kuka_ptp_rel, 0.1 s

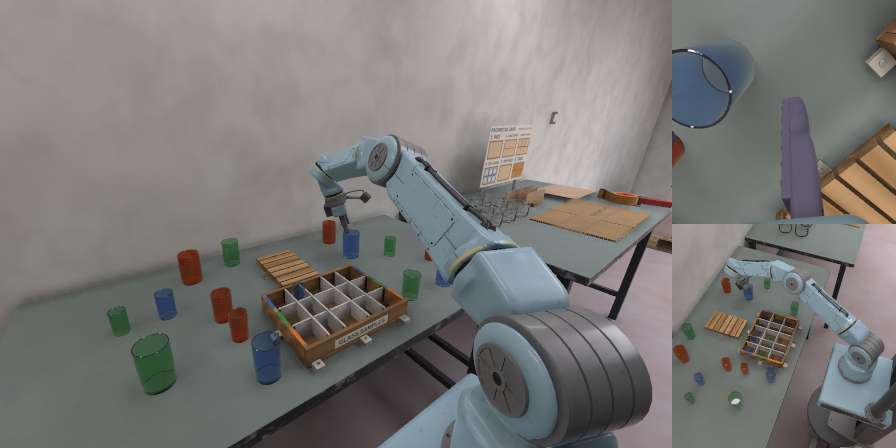R joints 23 64 24 47 -70 100 -85, 695 -223 127, -21 -27 -94, -80 60 0, 70. Torso joints 520. Base. Camera -4 315 476, 76 -54 -35, -58 -82 1

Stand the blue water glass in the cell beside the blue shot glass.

PTP_REL {A1 0.13, A2 1.51, A3 -0.43, A4 -2.90, A5 -0.16, A6 0.25, A7 -2.99}
